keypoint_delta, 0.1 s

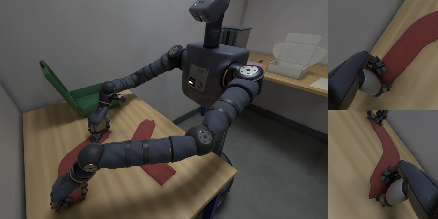R -315 524 588, -1 100 -2, -47 -3 -88, 32, tips 15 23 124, 21 70 125, 4 70 125, -12 71 122, -28 73 109. L -309 524 275, -3 100 0, 99 3 14, 28, tips 15 -25 124, 21 -69 125, 4 -68 125, -12 -69 122, -28 -71 109. Base. Camera 540, -1 56 83, 100 2 0

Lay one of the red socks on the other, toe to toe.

R500503500498499496502500504t500500500i500500499m500500500r500501500l500500500 L501503500500499499500499499t500500500i500500499m500500500r500500500l500500500 B500500500
